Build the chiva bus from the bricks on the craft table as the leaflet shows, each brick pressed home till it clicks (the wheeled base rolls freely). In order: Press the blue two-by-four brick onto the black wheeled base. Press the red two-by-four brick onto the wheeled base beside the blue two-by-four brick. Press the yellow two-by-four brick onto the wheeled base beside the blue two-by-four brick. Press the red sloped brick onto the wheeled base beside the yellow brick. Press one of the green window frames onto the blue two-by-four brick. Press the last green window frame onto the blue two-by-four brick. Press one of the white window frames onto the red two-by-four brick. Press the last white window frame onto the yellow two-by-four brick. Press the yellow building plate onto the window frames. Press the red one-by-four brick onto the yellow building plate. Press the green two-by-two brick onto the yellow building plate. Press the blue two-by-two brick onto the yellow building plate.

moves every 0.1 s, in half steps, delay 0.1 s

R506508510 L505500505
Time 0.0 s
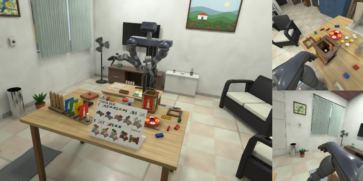C522 R431635841432573502456458579096t515488623i521606624m504606625r487607622l472604602e533654864 L544653731457590489424471558096t515512623i521394624m504394625r487393622l472396602e552647821

L504490499496502499500
L510470486489506495500
R506508508498500499500 L519448474480512491500
L524432463474514489500
L528422458472516488500
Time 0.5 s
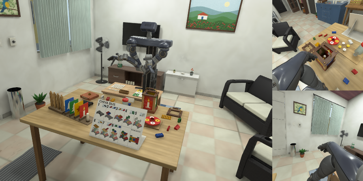C522 R431635841432573501457458580096t515488623i521606624m504606625r487607622l472604602e533654864 L546644726460590482427481566096t515512623i521394624m504394625r487393622l472396602e549646818

L526420455473516487500
L526420455471516486500
L526420455471516484500e462466434
L526418455471516484500
L524418455471516484500
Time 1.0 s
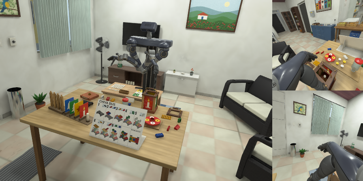C522 R431635841432573501457458580096t515488623i521606624m504606625r487607622l472604602e533654864 L552622711468588464438509578096t515512623i521394624m504394625r487393622l472396602e541640805

L526418457472516482500
L526418457474514481500
L528418456474514481500
L528418456474514481500
L524428463475512483500
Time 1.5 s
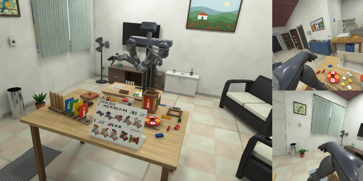C522 R431635841432573501457458580096t515488623i521606624m504606625r487607622l472604602e533654864 L558600697477582447454539580096t515512623i521394624m504394625r487393622l472396602e535632788

L522440471481510487500e502476447
L517458482486508490500e502482461
L512474493491504494500e507494475
L510488501
L509494504498500499500
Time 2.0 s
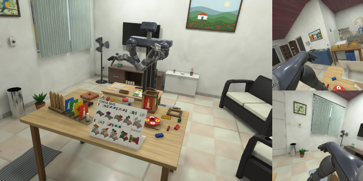C522 R431635841432573501457458580096t515488623i521606624m504606625r487607622l472604602e533654864 L561588689480577439465553577096t515512623i521394624m504394625r487393622l472396602e534625777

hold
hold
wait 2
L508496508
L510496511
L512494511
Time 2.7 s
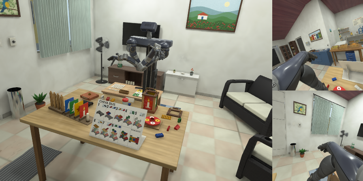C522 R431635841432573501457458580096t515488623i521606624m504606625r487607622l472604602e533654864 L561588689480576438465553577096t515512623i521394624m504394625r487393622l472396602e534625776

L512496511
L510496509
hold
hold
hold
Le521518476
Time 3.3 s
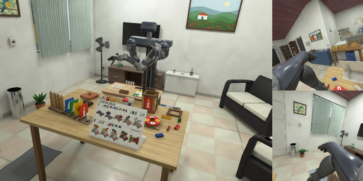C522 R431635841432573501457458580096t515488623i521606624m504606625r487607622l472604602e533654864 L561587690480576438465553577096t515512623i521394624m504394625r487393622l472396602e534625776

Le542536459
R506506510 Le556542451
Le561540450
Le562534452
Le563528457
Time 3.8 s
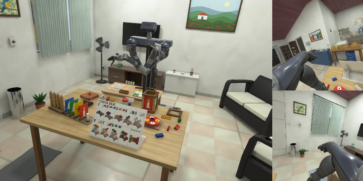C522 R431636841432574501457458580096t515488623i521606624m504606625r487607622l472604602e533654864 L561587690481576438465553577096t515512623i521394624m504394625r487393622l472396602e544632768

Le560524460
hold
Le517506492
hold
hold
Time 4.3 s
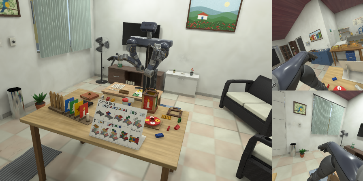C522 R431636841432573501457458580096t515488623i521606624m504606625r487607622l472604602e533654864 L562588690481576439465553577096t515512623i521394624m504394625r487393622l472396602e554636760

R478504505 L515478506499502498500
R449504499 L526470505499504496500
R426508491502496499500 L535508499499512487500
R417508486505492497500 L543554495499520479500
R437504490511484497500 L550576499500524477500
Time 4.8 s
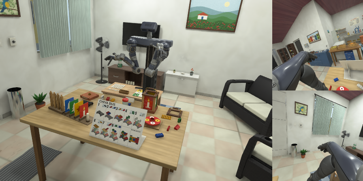C522 R419635839432573501455458579096t515488623i521606624m504606625r487607622l472604602e521660856 L567588689482577439474556579096t515512623i521394624m504394625r487393622l472396602e556635756

R464504497516474496500 L550580505500524477500
R476506498518468494500 L554578516500524477500
R478506496519468492500 L553574526502526478500
R480508491518468494500 L549568536502526478500
R481510485518468494500 L546564545501526480500
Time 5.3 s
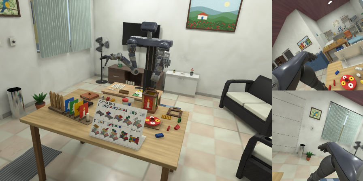C522 R409634836436577496436449557096t515488623i521606624m504606625r487607622l472604602e515662852 L581609693486581444507558581096t515512623i521394624m504394625r487393622l472396602e574652767

R492510481516468494500 L545560557503528480500
R503508482516468496500 L545554566503528480500
R510508486516468496500 L546550568503526480500
R516508488516468496500 L546550570503528480500
R518508488516468496500 L544550569503528482500
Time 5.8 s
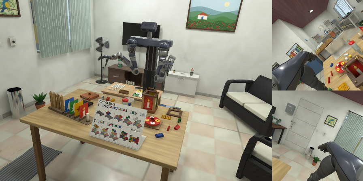C522 R409635829441580491421445527096t515488623i521606624m504606625r487607622l472604602e517662851 L592625709490585448539551577096t515512623i521394624m504394625r487393622l472396602e587661782

R519508491514466495500 L542550567503528482500
R520508493513466497500 L537544557504524485500
R520508493513466497500 L530534545503518488500
R521508491513466497500 L521522530504512493500
R520508493513466499500 L512512518503508497500
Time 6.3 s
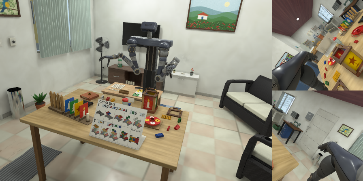C522 R415636823447583485416446493096t515488623i521606624m504606625r487607622l472604602e522660851 L602636723493587451561542567096t515512623i521394624m504394625r487393622l472396602e591663793

R520508493513466499500 L506506508
R522506493513466499500 L505502505
R522506493511466499500
R522506495511464499500
R520506495510464501500
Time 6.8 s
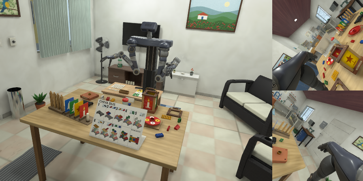C522 R421636818452586480424448460096t515488623i521606624m504606625r487607622l472604602e521661849 L602637724493588452563541566096t515512623i521394624m504394625r487393622l472396602e591663793

R520506493510466501500
R522506493508466502500
R522504493508464502500
R523504492508464502500
R521504491508466502500
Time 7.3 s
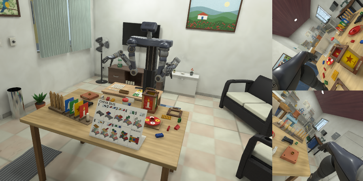C522 R427636813458586473445452432096t515488623i521606624m504606625r487607622l472604602e513663847 L602637724493588452563541566096t515512623i521394624m504394625r487393622l472396602e591663793

R521504491510466503500
R521504491507466504500
R521504489507466504500
R521502491507466504500
R519502492505470503500
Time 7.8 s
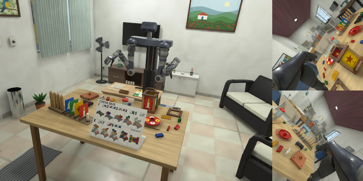C522 R433637808463587468473457414096t515488623i521606624m504606625r487607622l472604602e504664846 L602637724493588452563541566096t515512623i521394624m504394625r487393622l472396602e591663793

R513504497503478503500
R508502500502486501500
R505500503500492500500
hold
hold
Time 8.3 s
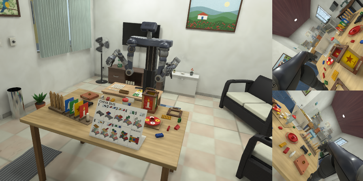C522 R436637805466587465488459410096t515488623i521606624m504606625r487607622l472604602e499664845 L602637724493588452563541566096t515512623i521394624m504394625r487393622l472396602e591663793

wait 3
R499504510 L503504503
R501504513 L503506503
hold
L505502503
hold
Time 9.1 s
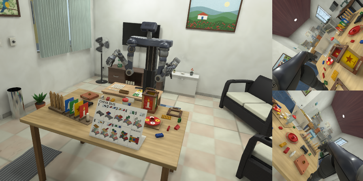C522 R436637806466587465488459410096t515488623i521606624m504606625r487607622l472604602e499664845 L602637724493588452563541566096t515512623i521394624m504394625r487393622l472396602e591663794

hold
B500502500
B500506500
B501513499
B501520499
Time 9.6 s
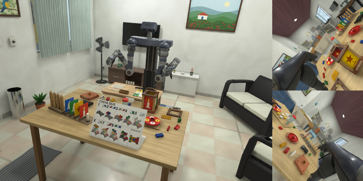C522 R437637806467587465488459410096t515488623i521606624m504606625r487607622l472604602e500664845 L602637724493588452563541566096t515512623i521394624m504394625r487393622l472396602e592663793

B501527499
B501533499
B502539499
B503544498
B503549498
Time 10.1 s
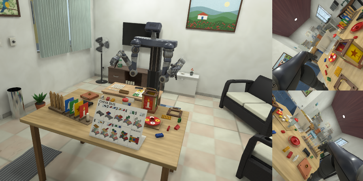C522 R451637798466587465487459410096t515488623i521606624m504606625r487607622l472604602e514664838 L616637716493588452564541565096t515512623i521394624m504394625r487393622l472396602e606663786

B502554498
B502558498
B503561497
B503564497
B503566498
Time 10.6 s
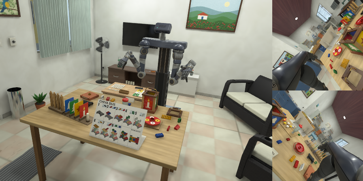C522 R477637785466587465486459410096t515488623i521606624m504606625r487607622l472604602e541664823 L641637701492588452564541565096t515512623i521394624m504394625r487393622l472396602e632663770

B503568498
B504569497
B503569497
R483506502 B503568497
B503566497
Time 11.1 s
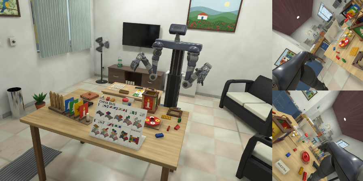C522 R513636768465587465486458410096t515488623i521606624m504606625r487607622l472604602e572664805 L677638682491587452564542564096t515512623i521394624m504394625r487393622l472396602e664663752

B504564497
R491506504 L491500504 B504561497
B503558498
B502554499
B501550499
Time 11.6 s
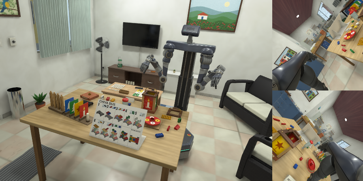C522 R540637750465587466485459410096t515488623i521606624m504606625r487607622l472604602e601663787 L702637662491588453566541564096t515512623i521394624m504394625r487393622l472396602e694663734

B502545498
B502540498
B501533498
B500526499
L505506487 B501520499
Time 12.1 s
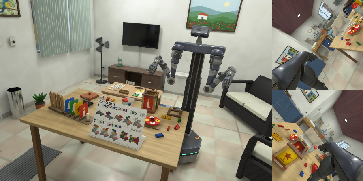C522 R560637741465587465484458411096t515488623i521606624m504606625r487607622l472604602e622664776 L722637653491587452566541563096t515512623i521394624m504394625r487393622l472396602e714663721

B502515500
B502508500
B501504498
B500506492
B500511484
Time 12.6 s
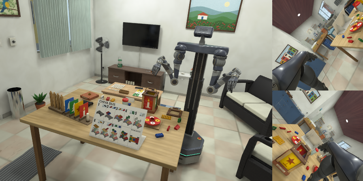C522 R567637735465588467484459410096t515488623i521606624m504606625r487607622l472604602e629664772 L729638646490588453566541563096t515512623i521394624m504394625r487393622l472396602e720663715

B501518475
R510496494 B503524467
B504530460
B504535453
B505540446
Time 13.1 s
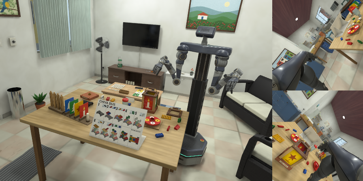C522 R572637743462587470474459413096t515488623i521606624m504606625r487607622l472604602e639664772 L724637637486588454572541556096t515512623i521394624m504394625r487393622l472396602e723663706

B506544439
B506547434
B506550430
B507553426
B508556423
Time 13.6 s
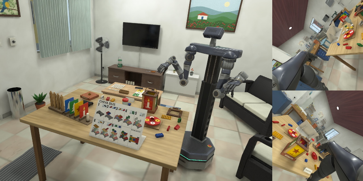C522 R589637755456587480454459421096t515488623i521606624m504606625r487607622l472604602e661664768 L712637617475588459583541537096t515512623i521394624m504394625r487393622l472396602e727663684

B509557421
B509558420
B509558420
B508558420
R500500500 B508556422
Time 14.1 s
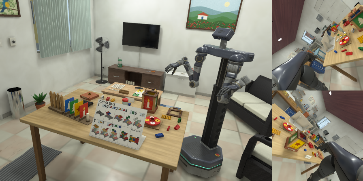C522 R615637764452587494433459439096t515488623i521606624m504606625r487607622l472604602e686664755 L689637595464588468591541510096t515512623i521394624m504394625r487393622l472396602e724663654

B508555424
B508553427
B507550431
B506545437
B505541442
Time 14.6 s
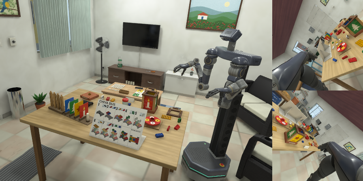C522 R640637765452587508418459461096t515488623i521606624m504606625r487607622l472604602e706664736 L663637581456588480590541484096t515512623i521394624m504394625r487393622l472396602e713663629

B504537448
B504533455
B503528463
B502522470
B501516478
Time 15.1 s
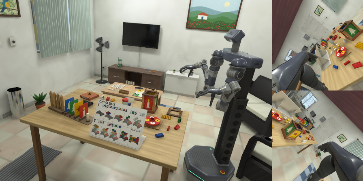C522 R656637762455587517412459477096t515488623i521606624m504606625r487607622l472604602e715664721 L644638577453588489585541467096t515512623i521394624m504394625r487393622l472396602e703663614

B501509486
B500504495
B500503500
B502507501
B503512500
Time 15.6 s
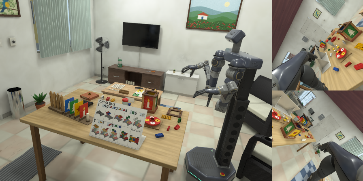C522 R659637761455587519411459481096t515488623i521606624m504606625r487607622l472604602e717664716 L639637577453588491583541463096t515512623i521394624m504394625r487393622l472396602e700663611

B504518500
B505523500
B506528500
B507532500
B508536500
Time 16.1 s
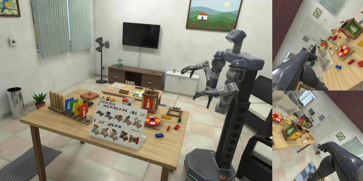C522 R656637750455587519411459481096t515488623i521606624m504606625r487607622l472604602e714664706 L636637566453588491583541463096t515512623i521394624m504394625r487393622l472396602e696663600

B509540500
B510544500
B511549500
B512552500
B513556500
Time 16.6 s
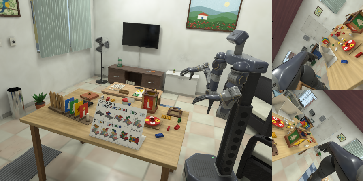C522 R648638728455587519411459481096t515488623i521606624m504606625r487607622l472604602e706664683 L628637544453588490583541463096t515512623i521394624m504394625r487393622l472396602e689663578

B513559500
B513561501
B514563501
B515566500
B515568500
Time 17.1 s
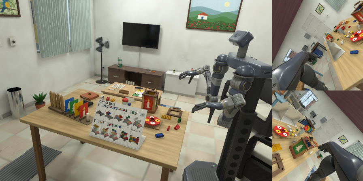C522 R637637696455587519411459481096t515488623i521606624m504606625r487607622l472604602e695664651 L618637512453588490584541463096t515512623i521394624m504394625r487393622l472396602e678663546

B515569500
B516569500
B516570500
B516571501
B516571501
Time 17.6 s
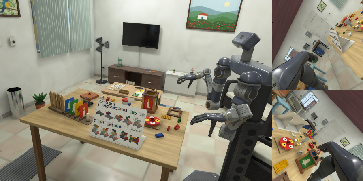C522 R625637658455587519411459481096t515488623i521606624m504606625r487607622l472604602e683664614 L605637474453588491584541463096t515512623i521394624m504394625r487393622l472396602e665663508

B516570500
B515569500
B515568500
B515567500
B514565500
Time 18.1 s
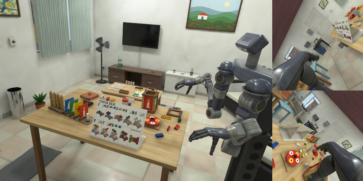C522 R612637620455587519411459481096t515488623i521606624m504606625r487607622l472604602e670664576 L593637436453588491584541464096t515512623i521394624m504394625r487393622l472396602e653663470

B514562501
B513560501
B513557500
B512554500
B511551500
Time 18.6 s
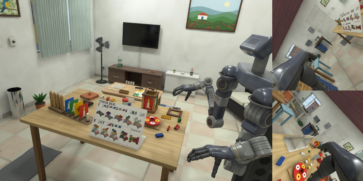C522 R601637586455587519411459480096t515488623i521606624m504606625r487607622l472604602e659664543 L582638402453588491584541464096t515512623i521394624m504394625r487393622l472396602e642663437

B510547500
B510542500
B509538500
B508534500
B507530500
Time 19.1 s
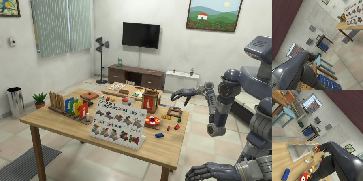C522 R593637562455587519411459480096t515488623i521606624m504606625r487607622l472604602e651664518 L573638378453588491584541464096t515512623i521394624m504394625r487393622l472396602e634663412

B505525500
B504520500
B503515501
B502510500
B501505500
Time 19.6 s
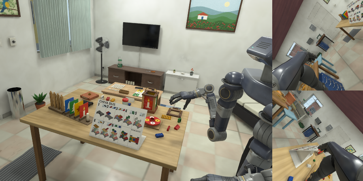C522 R589637549455587519411459480096t515488623i521606624m504606625r487607622l472604602e647664505 L569638365453588491584541464096t515512623i521394624m504394625r487393622l472396602e630663400

B502503497
B504504489
B508508477
B512512466
B515516456
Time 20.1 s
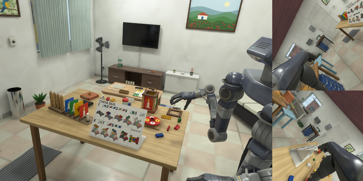C522 R590637550456587520410459484096t515488623i521606624m504606625r487607622l472604602e646664503 L565637367452587492582541461096t515512623i521394624m504394625r487393622l472396602e626663398

B518519446
B521521439
B524523433
B525525428
B526525425
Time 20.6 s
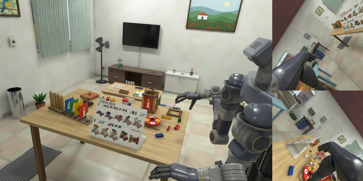C522 R601637553461587529409459503096t515488623i521606624m504606625r487607622l472604602e646664497 L537637380452588502572541444096t515512623i521394624m504394625r487393622l472396602e604663398

B527525424
B527526424
B526525426
B524523430
B522522436
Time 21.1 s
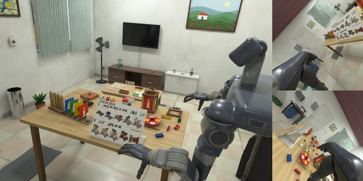C522 R617637556471587539414459529096t515488623i521606624m504606625r487607622l472604602e644664488 L506638408455588516553541426096t515512623i521394624m504394625r487393622l472396602e575663406

B519520443
B517517452
B513513462
B509510472
B506506483
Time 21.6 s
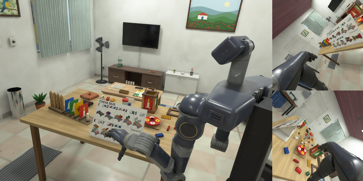C522 R628637554480587544421459546096t515488623i521606624m504606625r487607622l472604602e641664483 L489638432459588525537541417096t515512623i521394624m504394625r487393622l472396602e557663417

hold
hold
hold
hold
hold
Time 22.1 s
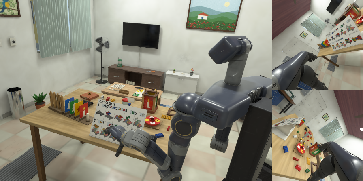C522 R631637554481587545423459548096t515488623i521606624m504606625r487607622l472604602e641664482 L488637436459588526534541416096t515512623i521394624m504394625r487393622l472396602e555663419

hold
R501504498 L501504498e500504500
R502516499e500518500 L502516499e500516500
R503532497e500532500 L503530497e500532500
R502544499e498540493 L502544499e507542496
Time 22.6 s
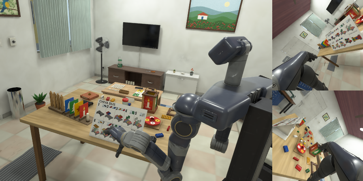C522 R630639554481587545423459548096t515488623i521606624m504606625r487607622l472604602e641665482 L488639436460588526534541415096t515512623i521394624m504394625r487393622l472396602e555665418

R501550498e497542489 L501550498e517544492
R501546498e498542491 L501546498e512542495
R502542499e499540498 L501542498e504540499
R502536499e501540502 L502536499e498540501
R501536498e501540502 L502536499e496540501
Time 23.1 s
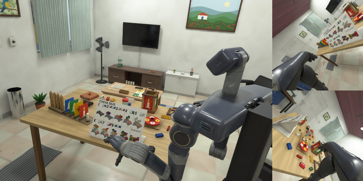C522 R630652554481587545423459548096t515488623i521606624m504606625r487607622l472604602e640676480 L488652436460588526534541416096t515512623i521394624m504394625r487393622l472396602e558676417

R501538498e499540502 L502538499e498540501
R501532498e502540509 L501532498e488540507
R503518497e506532518 L501518498e479530511
hold
hold
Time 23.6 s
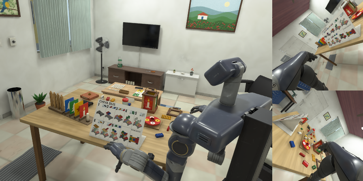C522 R630661554481587545423459548096t515488623i521606624m504606625r487607622l472604602e641687482 L488661436459588526534541416096t515512623i521394624m504394625r487393622l472396602e555686418

hold
hold
hold
R500500500
Ri501500500r500492501l500499501
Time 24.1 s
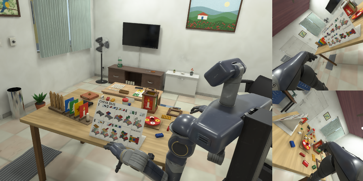C522 R630661554481587545423459548096t515488623i521606624m504606625r487607622l472604602e641687482 L488661436459588526534541416096t515512623i521394624m504394625r487393622l472396602e554687419

Ri502500500m501500500r500462496l502480507
Rm502500500r502437471l505448499
Ri502500500m502500500r502445450l507437472
Rr502472451l505457453
Rr501495472l502485460
